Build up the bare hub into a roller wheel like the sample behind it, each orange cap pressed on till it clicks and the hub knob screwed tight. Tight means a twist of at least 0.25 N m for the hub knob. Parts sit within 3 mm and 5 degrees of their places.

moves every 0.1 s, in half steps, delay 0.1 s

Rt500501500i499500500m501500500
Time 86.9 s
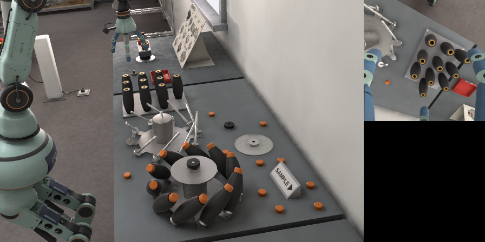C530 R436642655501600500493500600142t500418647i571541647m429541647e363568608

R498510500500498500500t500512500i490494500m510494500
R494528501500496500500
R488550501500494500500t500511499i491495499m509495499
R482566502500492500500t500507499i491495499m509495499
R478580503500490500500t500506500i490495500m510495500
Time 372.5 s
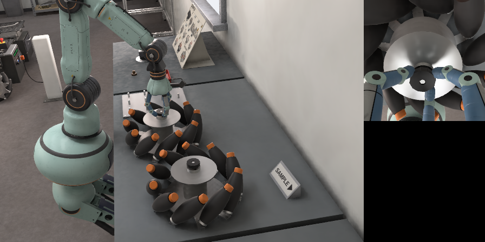C530 R469684595500600499446499416033t500474646i519512645m485521645e400573614

R497500507500514502500
Rt500510496i491503498m500478495
hold
hold
Rt500507497i495500498m502488497
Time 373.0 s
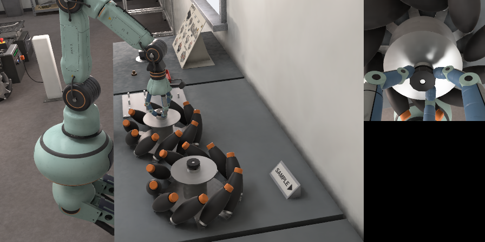C530 R469685595500600499440499420034t500474646i519513645m486521645e400573614

R499498506t500502500i501497500m500496500
Rt500499500i503498500m498501500
R499492506t500497500i505499500m496501500
R501476504t500494500i507500500m492501501
R500456502t500484500i517505500m481506501
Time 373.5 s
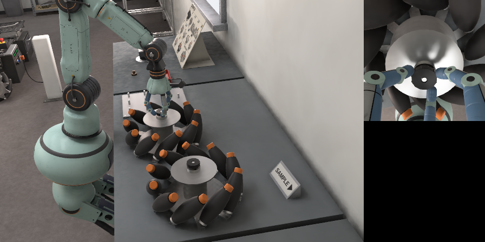C530 R469683595499600499439499421040t500472646i522517646m484524645e400573614

R500432500t500487500i517505500m479501501
R497412496i512504501m484499501
R488404490t500497500i504502500m492496500
R478408482
R463428469m499498500
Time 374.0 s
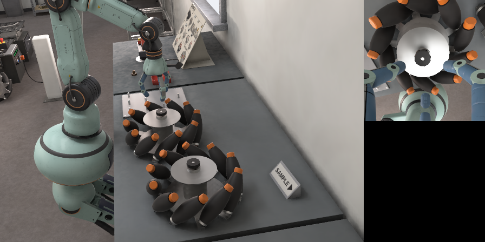C530 R467661594500600499439499421070t500457646i537521646m463523646e389572617

R451452459
R449474462
R459490470500500502500
R478498482
hold
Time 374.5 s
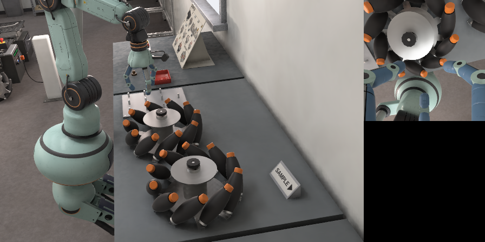C530 R455652585500600500439500421070t500457646i537522646m463522646e381574626

hold
hold
hold
hold
hold
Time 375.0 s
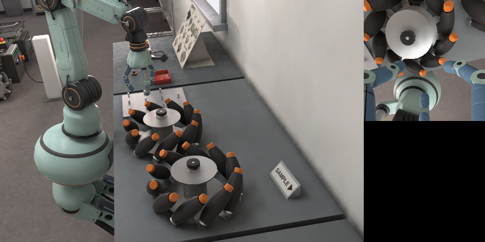C530 R455652585499600499439499421070t500457646i537522646m463522646e381574626

hold
hold
hold
hold
hold
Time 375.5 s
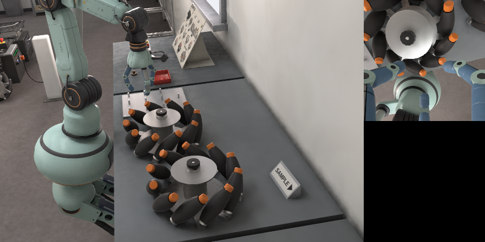C530 R455652585499600499439499421070t500457646i537522646m463522646e381574626

done
